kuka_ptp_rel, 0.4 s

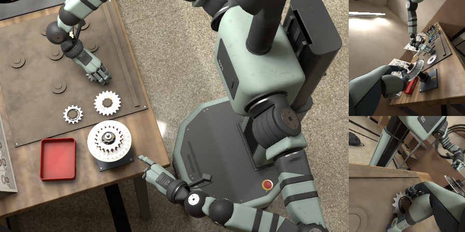R joints 117 22 10 76 -15 -72 -116, 472 -225 870, -13 -4 -99, -53 85 4, 81, tips 13 -10 103, 18 86 105, 3 87 105, -10 86 102. L joints 125 91 53 133 24 -11 -97, 416 190 980, 27 -39 -88, -50 72 -48, 0, tips 27 -65 79, 24 -92 102, 4 -34 54, -8 -32 49. Torso joints 696. Base. Camera 500 597 2453, -13 -35 -93, -95 31 1

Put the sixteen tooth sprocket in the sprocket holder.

R: GRIP(71.7)
R: SET_thumb({thumb_x -0.1, thumb_y 8.7, thumb_z 2.0})
R: SET_index({index_x 0.0, index_y -2.5, index_z 0.1})
R: SET_middle({middle_x 0.0, middle_y -3.3, middle_z 0.0})
